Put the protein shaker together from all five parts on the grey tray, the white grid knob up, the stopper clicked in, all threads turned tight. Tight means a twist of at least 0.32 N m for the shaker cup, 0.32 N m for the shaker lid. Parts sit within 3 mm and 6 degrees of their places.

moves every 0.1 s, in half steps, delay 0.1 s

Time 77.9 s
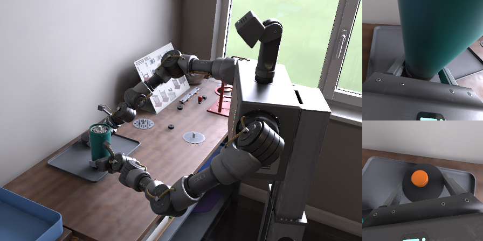C529 R413751655427568503503500600094e506664682 L430753615444542572579500562075e504720512

R514394462
R515386456500498500500e504428511
R515382454500498500500e499422504
R516380452500496500500
R518380450
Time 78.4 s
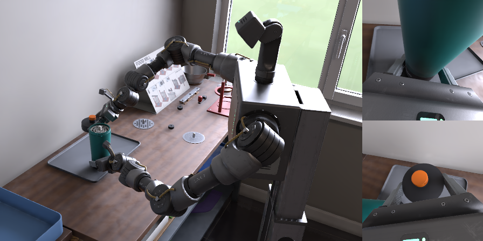C529 R417726646426568501502500600094e507649686 L430753615444542571579500562075e504720512

R520388450500496498500
R521400445
R525426433500496498500e485444469
R528460421500496500500e476458460
R532498412500494500500
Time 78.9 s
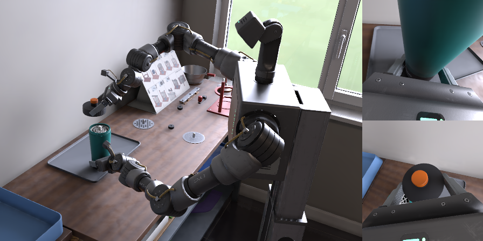C529 R422701633427568499498500600094e507632683 L430753615444542571579500562075e504720512

R534526408500494500500
R531540420500494498500
R524538439
R514528464
R506518485
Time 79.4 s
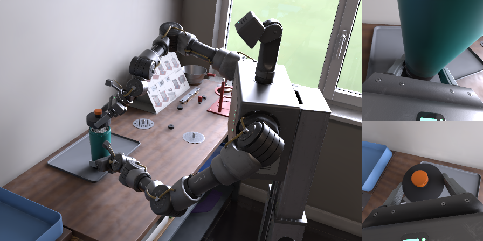C529 R429705614427568496494500600094e498632672 L430753615444542572579500562075e504720512

hold
R500504500
hold
hold
R500500500
hold
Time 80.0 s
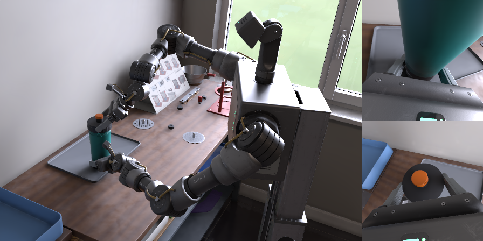C529 R430708612427568496494500600094e497634670 L430753615444542572579500562075e504720512

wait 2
R500502500
R500504500
R500508500
R498510500
R498512500
R500512500
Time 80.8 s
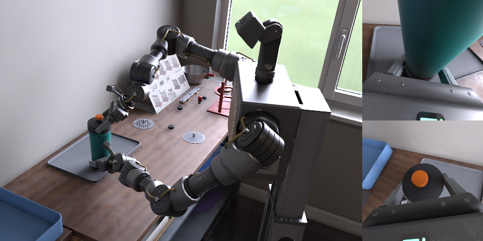C529 R430709612427568496494500600094e497635670 L430753615444542572579500562075e504720512

R502510500
hold
R500504500
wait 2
R500504500500498500516
hold
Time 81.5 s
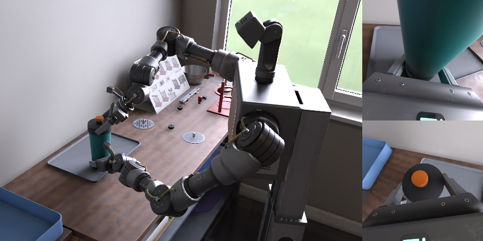C529 R430710612427568496494500600094e497636670 L430754615444542571579501562075e504720512

hold
R498502500
hold
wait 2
R500498500
R502494500500500498500
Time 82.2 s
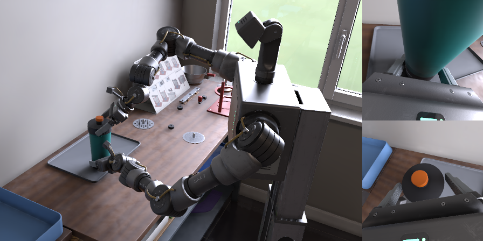C529 R430711612427568495493500600110e497636670 L430754615444542571579501562075e504720512

R506488501499500496500
R508482499502498488500
R508474499509494481500e499454482
R506472499516484472500e498446475
R506476499524472463500e497446469
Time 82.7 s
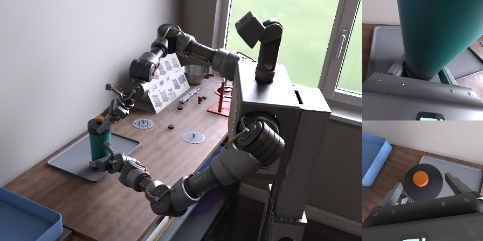C529 R431707612432573495491498600110e497631669 L430754615444542571579501562075e504720512

R502484498529462458500
R498490500531452456500
R496496499531442456500
R496496499529434458500
R498498500526426462500
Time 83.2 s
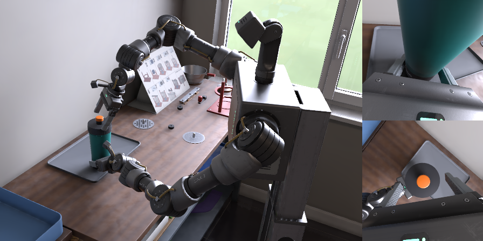C529 R432704612461592497456484588110e495621659 L430754615444542571579501562075e504720512

R498498500523418469500
R500500500518410472500
R500502500516404476500
R500506500511400479500
R500512500509398483500e487510453
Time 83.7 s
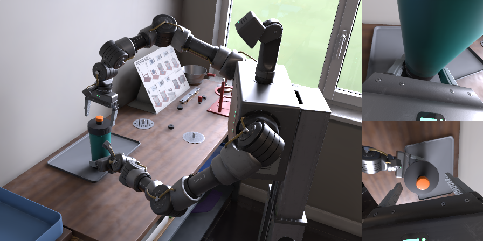C529 R432704612489599499407490534110e491617643 L430754615444542571579501561075e504720512

R500522500506404487500e485524465
R500532500503416492500e488522476
R500532500501434496500
R500524500500454498500
R502514500500472500500
